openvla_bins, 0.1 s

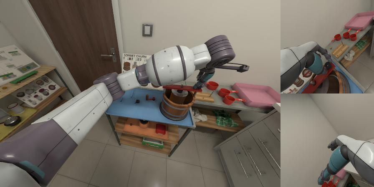R 670 0 170, -13 -52 84, 94 -35 -7, 119, tips 21 -14 152, 30 130 154, 6 130 155. L 347 -47 551, 0 72 69, -49 60 -63, 2, tips 3 -43 153, 41 -75 155, 9 -55 88. Base. Head 10 43. Camera 588, 0 -73 -68

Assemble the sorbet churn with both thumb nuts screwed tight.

128 128 128 128 128 128 255 128 128 128 128 128 128 128 128 128 128 128 128 128 128 128 13 130 130 128 126 126 129 128 128 128 128 128 128 128 128
